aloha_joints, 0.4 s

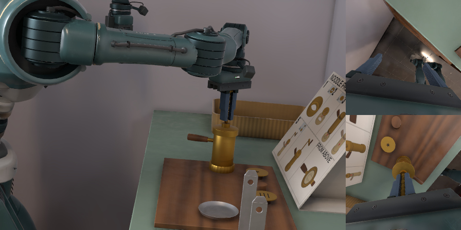R joints 86 10 -85 62 -96 92 -52, 558 -39 961, 0 0 -100, -97 -24 0, 9. L joints -27 114 25 101 111 -82 20, 413 424 1049, 0 0 -100, 0 -100 0, 110. Torso joints 404. Base. Camera -181 -1300 1328, 41 88 -25, 91 -40 7
[-0.472, 1.998, 0.429, 1.755, 1.931, -1.427, 0.348, 1.00, 1.497, 0.171, -1.477, 1.081, -1.675, 1.609, -0.909, 0.08, 0.404, 0.000, 0.000, 0.000]

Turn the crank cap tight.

[-0.480, 2.006, 0.433, 1.746, 1.937, -1.426, 0.344, 1.00, 1.461, 0.177, -1.468, 1.085, -1.703, 1.587, -0.163, 0.00, 0.403, 0.000, 0.000, 0.000]
